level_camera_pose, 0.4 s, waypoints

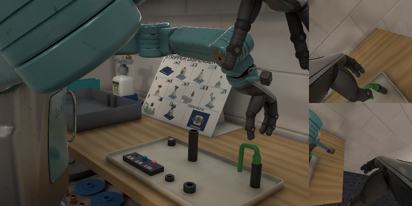R 164 47 453, 0 100 0, 99 0 10, 96, tips 15 -12 123, 21 106 124, 4 106 125. L 245 235 702, 0 100 0, -77 0 -64, 44, tips 15 -18 125, 24 -76 126, 6 -77 125. Base. Camera 381, 0 23 97, 100 -1 0
R541512363500600500599500510096t500500500i500500500m500500500 L561559426500600500423500436044t500500500i500500500m500500500 B500500500

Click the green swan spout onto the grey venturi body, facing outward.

L562561426500600500423500436038t500497500i500504500m500502500
